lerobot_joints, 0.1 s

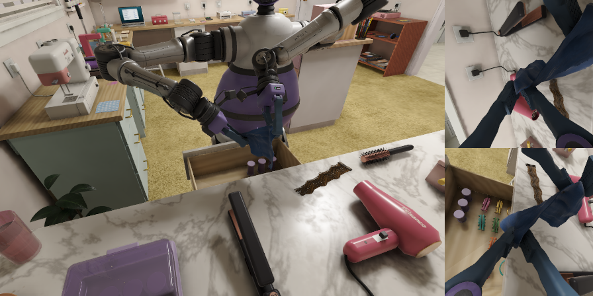R joints 95 71 -102 114 121 -47 -63, 460 -216 305, 17 70 -69, 98 -5 19, 2. L joints 119 -13 -114 92 62 -68 -148, 514 -140 360, 79 -11 -60, -61 -14 -78, 2. Torso joints 132. Camera 971 -383 694, -78 16 -61, 23 97 -3
{"right_j1.pos": 95.3, "right_j2.pos": 70.6, "right_j3.pos": -101.5, "right_j4.pos": 113.9, "right_j5.pos": 121.4, "right_j6.pos": -47.0, "right_j7.pos": -63.1, "right_grip.pos": 2, "left_j1.pos": 119.0, "left_j2.pos": -12.6, "left_j3.pos": -114.2, "left_j4.pos": 92.0, "left_j5.pos": 62.3, "left_j6.pos": -67.8, "left_j7.pos": -147.8, "left_grip.pos": 2, "t1.pos": 131.6}

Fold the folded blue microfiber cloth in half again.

{"right_j1.pos": 98.6, "right_j2.pos": 71.6, "right_j3.pos": -102.7, "right_j4.pos": 117.1, "right_j5.pos": 111.9, "right_j6.pos": -48.2, "right_j7.pos": -56.4, "right_grip.pos": 0, "left_j1.pos": 118.5, "left_j2.pos": -10.4, "left_j3.pos": -113.2, "left_j4.pos": 94.4, "left_j5.pos": 63.1, "left_j6.pos": -66.0, "left_j7.pos": -148.7, "left_grip.pos": 3, "t1.pos": 131.6}
